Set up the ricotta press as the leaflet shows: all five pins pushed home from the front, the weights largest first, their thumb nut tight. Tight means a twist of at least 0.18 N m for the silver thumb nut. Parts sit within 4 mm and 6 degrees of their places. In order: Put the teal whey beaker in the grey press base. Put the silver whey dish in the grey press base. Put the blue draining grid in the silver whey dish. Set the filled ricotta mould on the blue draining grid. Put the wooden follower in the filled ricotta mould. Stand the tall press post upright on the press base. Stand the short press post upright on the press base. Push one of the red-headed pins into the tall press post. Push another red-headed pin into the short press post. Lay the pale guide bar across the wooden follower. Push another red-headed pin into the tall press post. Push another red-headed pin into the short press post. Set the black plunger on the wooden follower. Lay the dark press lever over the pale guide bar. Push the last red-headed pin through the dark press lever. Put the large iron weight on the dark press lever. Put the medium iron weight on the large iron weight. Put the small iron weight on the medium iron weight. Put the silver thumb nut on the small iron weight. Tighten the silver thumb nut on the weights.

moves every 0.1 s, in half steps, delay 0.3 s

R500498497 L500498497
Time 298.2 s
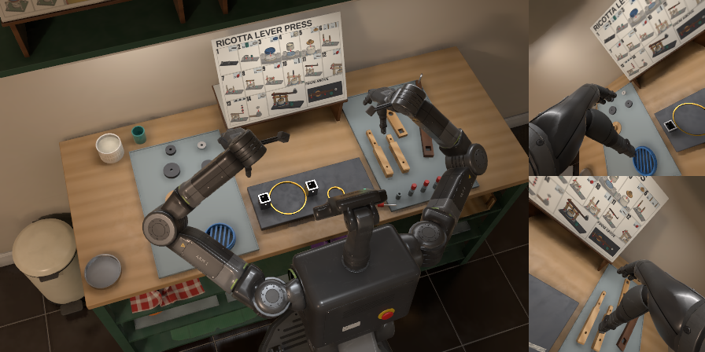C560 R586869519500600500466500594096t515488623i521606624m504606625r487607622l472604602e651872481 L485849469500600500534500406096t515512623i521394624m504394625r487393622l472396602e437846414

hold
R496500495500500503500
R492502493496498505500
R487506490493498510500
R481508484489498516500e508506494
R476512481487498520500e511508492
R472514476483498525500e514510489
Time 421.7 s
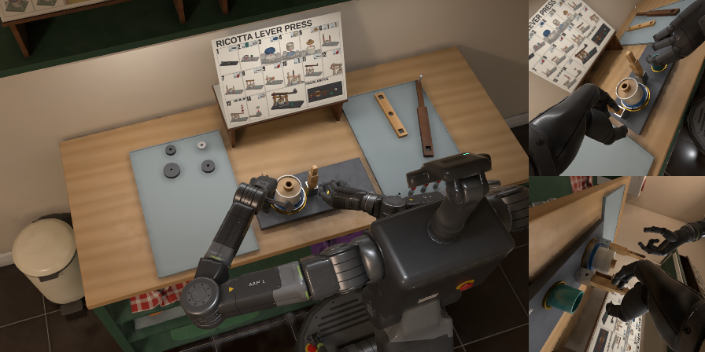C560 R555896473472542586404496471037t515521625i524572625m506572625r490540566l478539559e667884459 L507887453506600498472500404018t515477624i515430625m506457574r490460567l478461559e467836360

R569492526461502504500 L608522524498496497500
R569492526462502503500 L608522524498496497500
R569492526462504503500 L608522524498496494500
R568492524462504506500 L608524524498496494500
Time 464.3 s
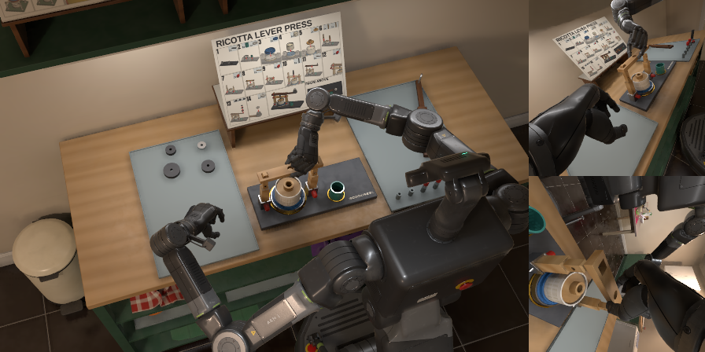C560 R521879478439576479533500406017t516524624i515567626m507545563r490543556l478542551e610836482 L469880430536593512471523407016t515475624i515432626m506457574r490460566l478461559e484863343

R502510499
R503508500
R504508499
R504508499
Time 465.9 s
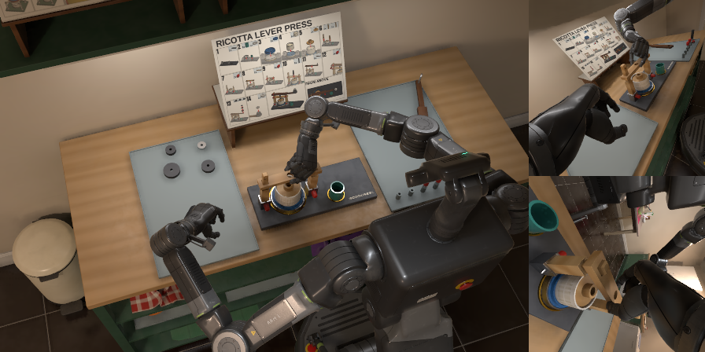C560 R521889478439576479533500406017t515524624i515567626m507545563r490543556l478542551e609840480 L469880430536593512471523407016t515475624i515432626m506457574r490460566l478461559e484863343

R503510498
R504510499
R504508499
R503506500
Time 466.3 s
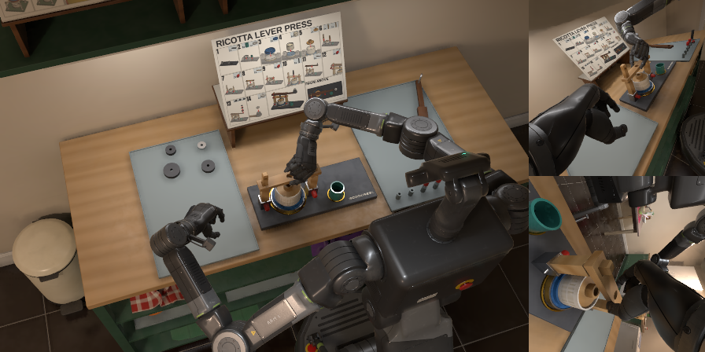C560 R521891478439576479533500406017t515524624i515567626m507545563r490543556l478542551e608841480 L469880430536593512471523407016t515475624i515432626m506457574r490460566l478461559e484863343

hold
hold
hold
Rt500508498i501492498 Lt500502500i500498500
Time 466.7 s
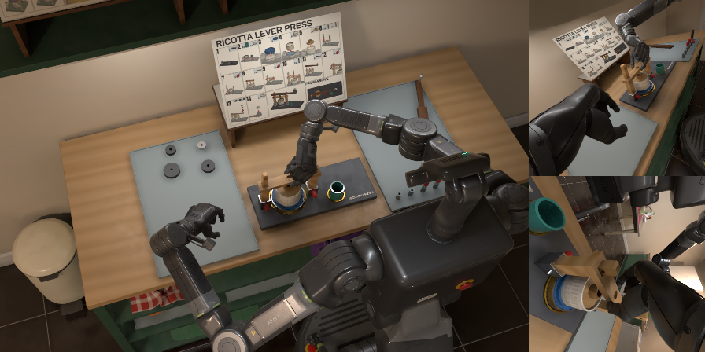C560 R521893478439576479533500406017t515524624i515567626m507545563r490543556l478542551e608842479 L469880430536593512471523407016t515475624i515432626m506457574r490460566l478461559e484863343

Rt500501500i500499500
Rt500499500i500501500
Rt500499500i500502500
Rt500498500i500502500
Rt500497500i500502500
Rt500493500i500508500m500499504r500499504l500499503
Rt500495500m500498507
Rt500498500m499499508r500497504l501498506
Rm499500506r500499505
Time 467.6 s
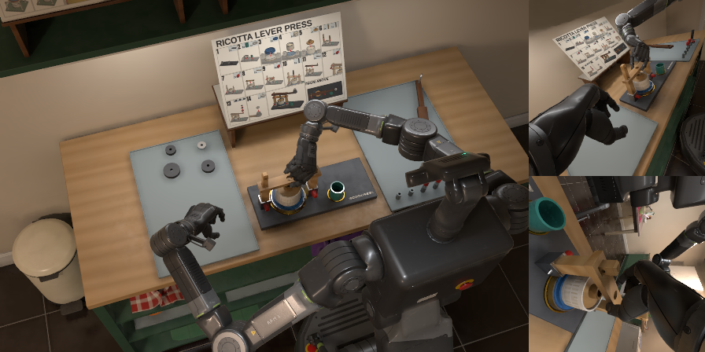C560 R521893478439576479533500406021t515521625i515570626m507545563r490543556l478542551e608842479 L469880430536593512471523407019t515477624i515430626m506457574r490460566l478461559e484863343

Rm500501504r500499505l500500503
Rr500500504l500500502
Rm500500502l500500502 L511498502
L526498508499498498500
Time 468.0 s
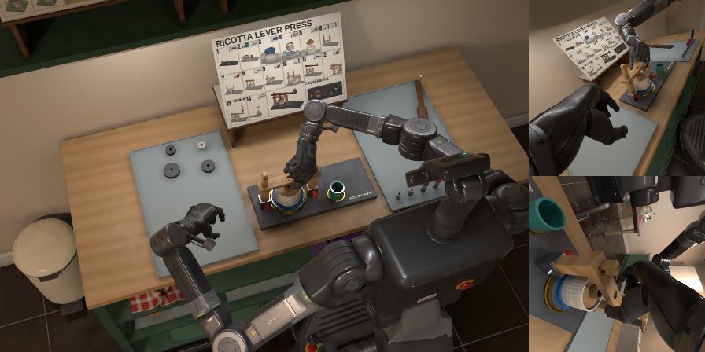C560 R521893478439576479533500406029t515516625i515577626m506543571r490540561l479540556e608842479 L469880430536593512471523407019t515477624i515430626m506457574r490460566l478461559e484863343

L550500517498496497500
L579502526496494495500e516512491
R503492500 L599504533497494492500e517516490
R503484498 L611504535496492491500
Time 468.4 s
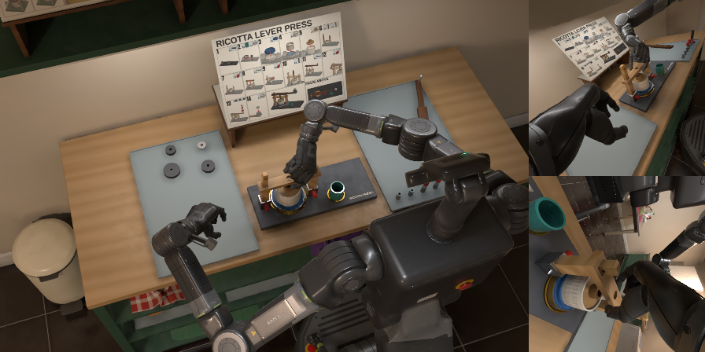C560 R521893478439576479533500406029t515517625i515577626m506543574r490540565l478539559e608842479 L471880431536592511472523407019t515477624i515430626m506457574r490460566l478461559e484864343

R507468500499502498500 L613506538496492491500
R512452503497504500500 L613506538496492491500
R529446509493510498500 L616506539496492491500
R551456515489518496500e570492538 L616504539496490491500
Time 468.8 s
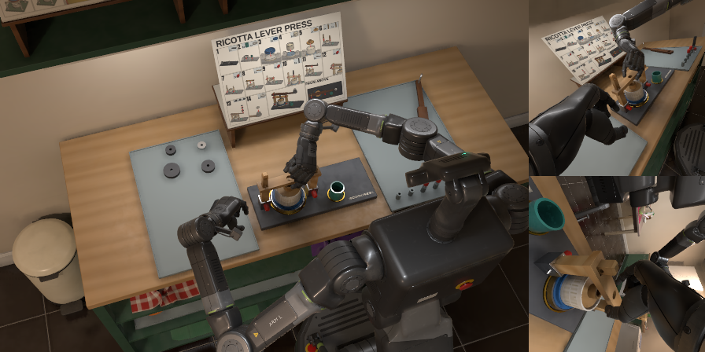C560 R521892478439576479533500406029t515517625i515577626m506543574r490540566l478540559e608841480 L488881437540591510477521405019t515477624i515430626m506457574r490460566l478461559e487866341

R570474520487526492500e591502539 L616504539496490491500
R581492525483530490500e601512532 L614504540496490491500
R583502525480532490500e604520522 L611506539496492491500e523546551
R583506525480534490500e604520515 L614508540497492490500e535558561
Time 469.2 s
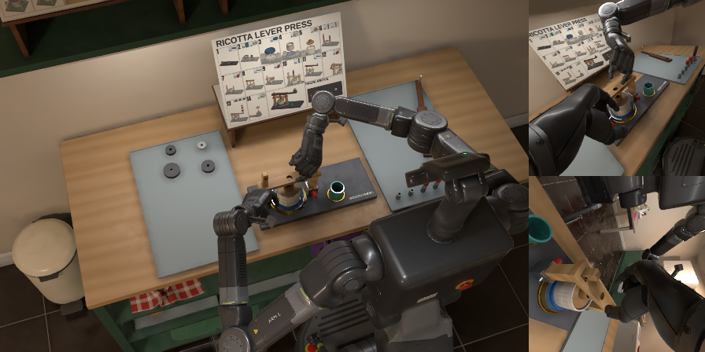C560 R526883479439577480526496404029t515517625i515577626m506543574r490540566l478540559e617839485 L511883445545589509483519403019t515477624i515430626m506457574r490460566l478461559e488869344

R581506525481534492500e602516509 L613508538497492490500e548562564
R578506524483534490500 L615508537496490491500e558562569
R578506524482534489500 L613508538495490494500e570560570
R577506523480534490500 L613510538497492492500e580556568
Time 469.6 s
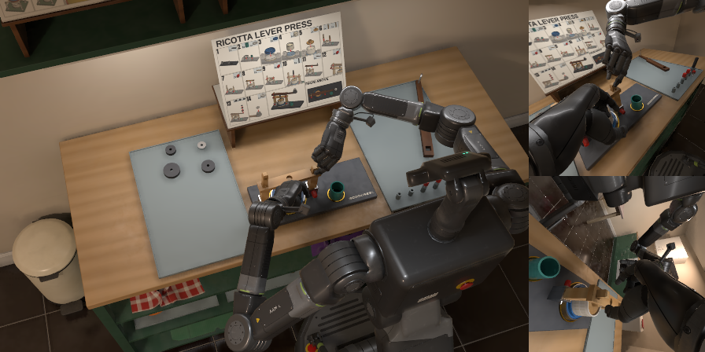C560 R540882484441579484507485401029t515517625i515577626m506543574r490540566l478540559e638842491 L531884452550586509489516402019t515477624i515430626m506457574r490460566l478461559e492878355

R575506524481534492500 L612512536496492491500
R574506522483534490500 L613514538496492491500
R572506524482534489500 L612512536496492491500
R571506522482534489500 L610514538496492491500
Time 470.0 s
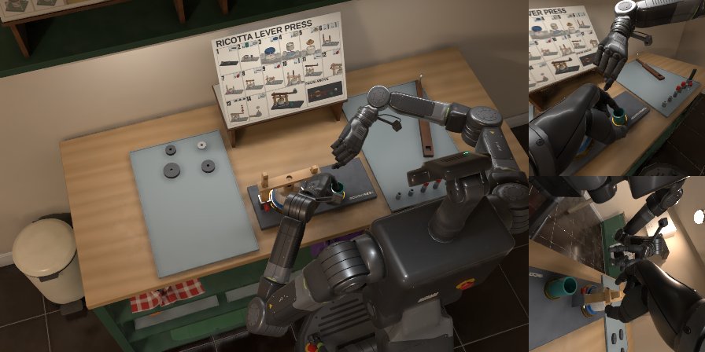C560 R558884490443582488478471407029t515517625i515577626m506543574r490540566l478540559e657844491 L557887461555583510497513401019t515477624i515430626m506457574r490460566l478461559e505890369

R571506522481534492500e575492477 L612514536496490491500e570516550
R570506520481534492500 L612516536496490491500e539502559
R569506523482534489500 L609516536496492491500e522494566
R568506522482532489500 L607516537496492491500e528490569
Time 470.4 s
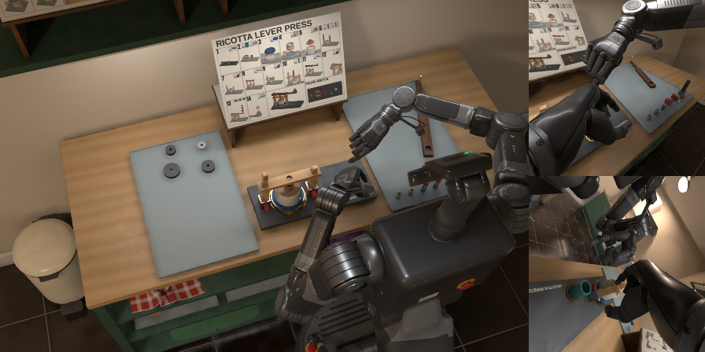C560 R573886495447584491455463419029t515517625i515577626m506543574r490540566l478540559e674844487 L580890469560579510503510401019t515477624i515430626m506457574r490460566l478461559e524898380

R568506522482532489500 L606516536496492491500e555494557
R569506523483534490500 L606516536496492491500e577496543
R572506524483534490500 L605518534496492491500e566492545
R574506522482534489500 L598522532496492491500e539482559
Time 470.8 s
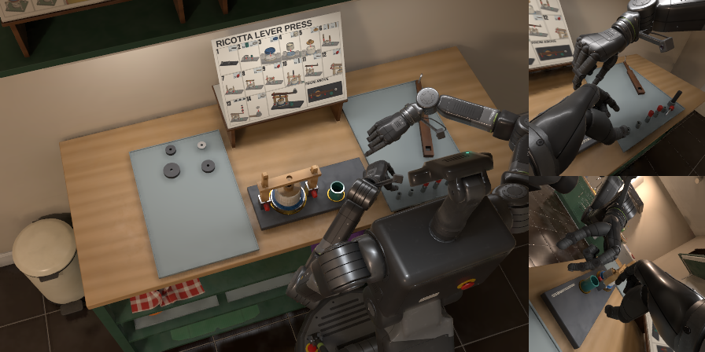C560 R587888500451587492435457438029t515517625i515577626m506543574r490540566l478540559e688842482 L603893477564576511510506401019t515477624i515430626m506457574r490460566l478461559e532897393

R572506524482534489500 L576532526497492492500e515480554
R572506524482534489500 L548544517e503484538
R573506525483534490500 L523542508e496490521
R576506526482534489500 L507534502499498498500e490494513
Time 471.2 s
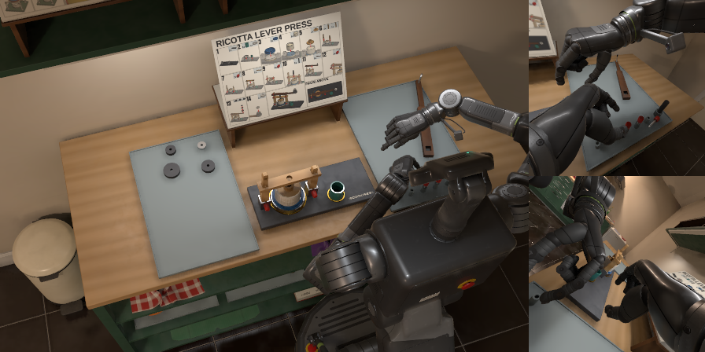C560 R602889505455589492419456460029t515517625i515577626m506543574r490540566l478540559e699839475 L625897485568572511515502401019t515477624i515430626m506457574r490460566l478461559e543895403

R579506526482534489500 L500520500e490496507
R579506526483532490500
R568506522487526492500
R548504517491518494500
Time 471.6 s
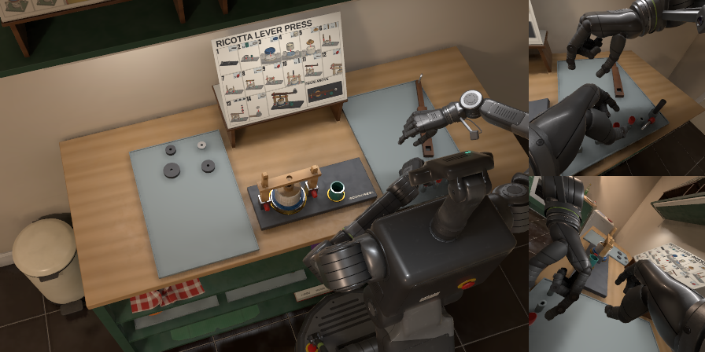C560 R618891511460591491410459487029t515517625i515577626m506543574r490540566l478540559e708835468 L632905487569571512517500402019t515477624i515430626m506457574r490460566l478461559e543893409

R526502508494512495500
R511498504
hold
hold
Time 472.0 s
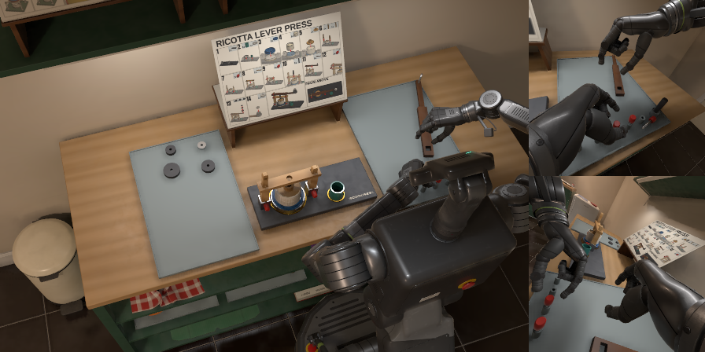C560 R632893515463592489407464508029t515517625i515577626m506543574r490540566l478540559e713832463 L632906487569571513518500402019t515477624i515430626m506457574r490460566l478461559e542893409

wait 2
R496498498
R493498498 L496498498
hold
R494498499
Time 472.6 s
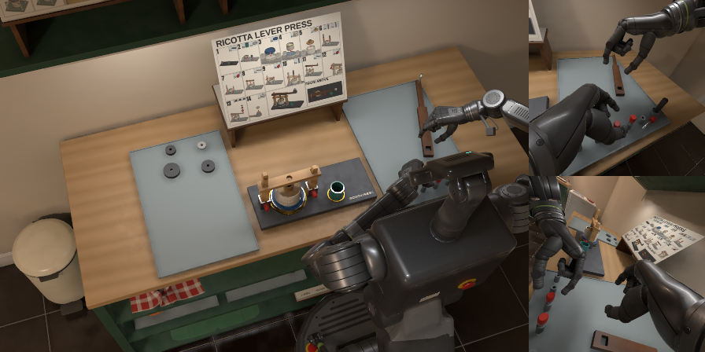C560 R633893516464593488407465511029t515517625i515577626m506543574r490540566l478540559e714831463 L632906487569571513518500402019t515477624i515430626m506457574r490460566l478461559e542893409

hold
hold
hold
L497508500
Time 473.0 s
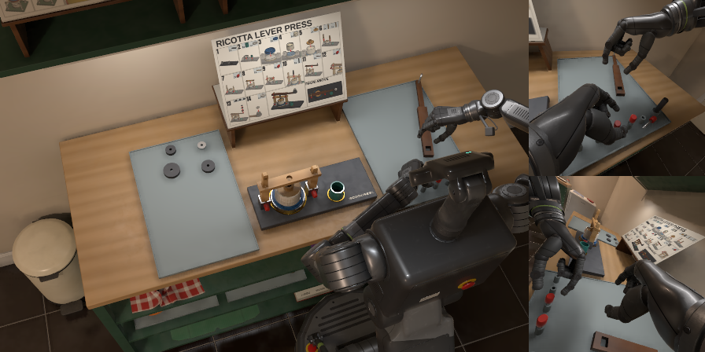C560 R633893516464593488407465511029t515517625i515577626m506543574r490540566l478540559e714831463 L632906487569571513518500402019t515477624i515430626m506457574r490460566l478461559e542893409

L497518500e490496507
L499530498e482494513
L497534500502502499500
L499530498
R499498498 L499520498
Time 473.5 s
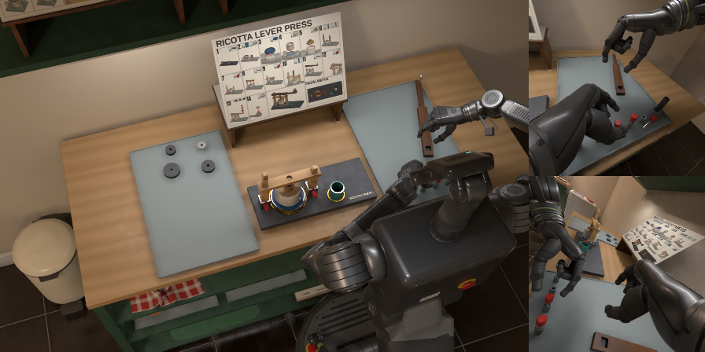C560 R633893516464593488407465511029t515517625i515577626m506543574r490540566l478540559e714831463 L632907487569571512518500402019t515477624i515430626m506457574r490460566l478461559e541893409

L499508498
hold
hold
Lt500497500i500503500
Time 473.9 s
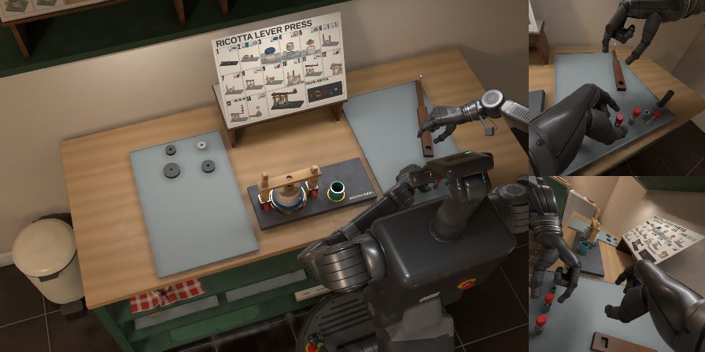C560 R633893516464593488407465511029t515517625i515577626m506543574r490540566l478540559e714832463 L632914487570571512517501401019t515477624i515430626m506457574r490460566l478461559e539893409

Lt500494500i500506500
hold
Lt500495500i500506500
Lt499496500i500506500
Lt499496500i500506500
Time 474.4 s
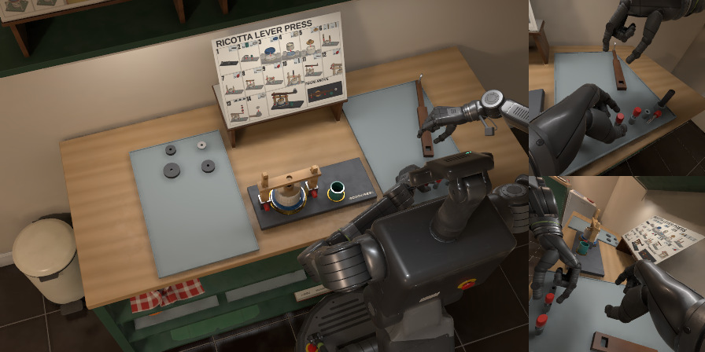C560 R633893516464593488407465511029t515517625i515577626m506543574r490540566l478540559e714832463 L632914487570571512517501401013t515473624i515434626m506457574r490460566l478461559e539893409

Lt500496500i501506500
Lt500499500i500503500
Lt501490497i502510496m500500499r500500499l501500499
Lt502481493i503519492m500500497r500500497l501500497
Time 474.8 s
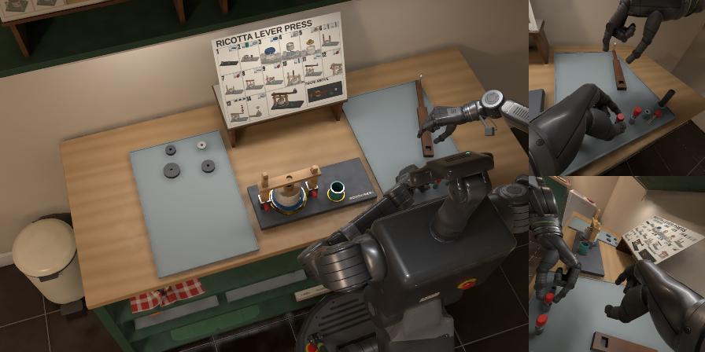C560 R633893516464593488407465511029t515517625i515577626m506543574r490540566l478540559e714832463 L632914487570571512517501401006t515469625i515439626m506457574r490460566l478461559e539893409

L499498498t503474489i505525488
L499488498t503475490i505524489m500500497r500500497l501500497
L499476498i505525489m500500497r500500497
L499458498m500500497l500500498
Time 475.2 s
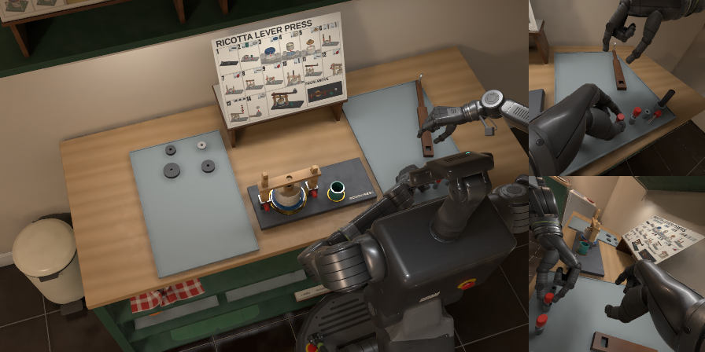C560 R633893516464593488407465511029t515517625i515577626m506543574r490540566l478540559e714832463 L632914487570571512517501401003t515467624i516442625m506456573r490460564l479461558e539893409

L499442498m500500497r500500497l500500498e491482532
L497430500e480472547
L490428497498502501500t503475490m500500497r500499497l500499498e479472546
L474434492497508502500e468474534
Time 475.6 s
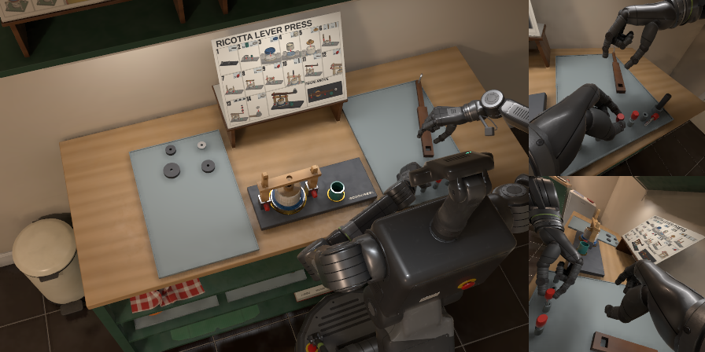C560 R633893516464593488407465511029t515517625i515577626m506543574r490540566l478540559e714832463 L632909487570571512517500401002t515466624i516442625m506456569r490460561l479460555e539892410

L452442486496514501500m500500497l500499498e446474525
L426458478494524502500m500500497r499499499
L409476471494530502500
L396488468495534504500e387466482
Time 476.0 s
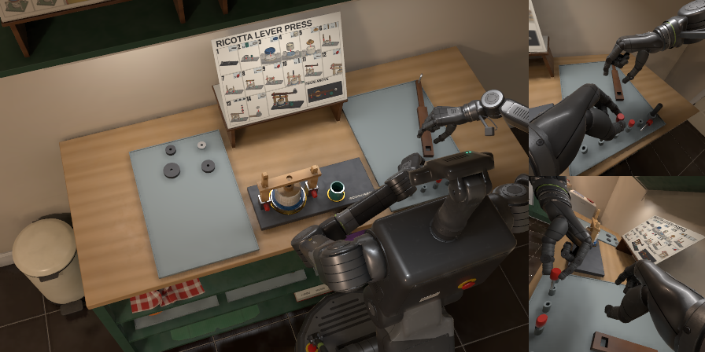C560 R633893516464593488407465511029t515517625i515577626m506543574r490540566l478540559e714832463 L628896486569571509514499401002t515466624i516442625m507456566r490459558l479459552e534887418

L391496464498534501500m500499499r500499499l500499499e383460470
L390498462503534498500
L390500462511532494500
L390500462518530491500
